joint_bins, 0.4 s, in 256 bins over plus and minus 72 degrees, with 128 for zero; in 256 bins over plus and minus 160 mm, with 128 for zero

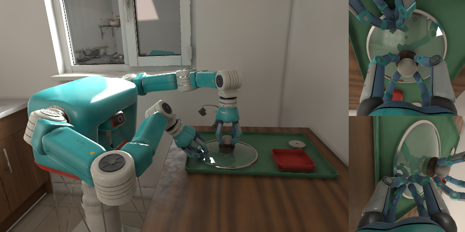R joints 80 41 -59 122 -133 83 -62, 492 -35 25, 59 32 -74, 77 -49 41, 10, tips 0 -10 122, 13 0 123, 0 13 123, -11 0 122. L joints 107 18 -69 48 -87 99 -156, 572 12 61, 0 1 -100, -87 49 1, 43, tips 0 29 123, 28 0 123, 0 -28 123, -28 0 123. Torso joints 248. Base. Camera 640 -792 433, -29 90 -33, 95 30 -4

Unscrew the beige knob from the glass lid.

128 128 128 128 128 128 128 38 128 126 128 128 128 128 128 128 128 127 128 128 128 128 128 129 128 128 114 44 128 123 127 120 128 125 128 136 125 135 128 126 128 128 128 128
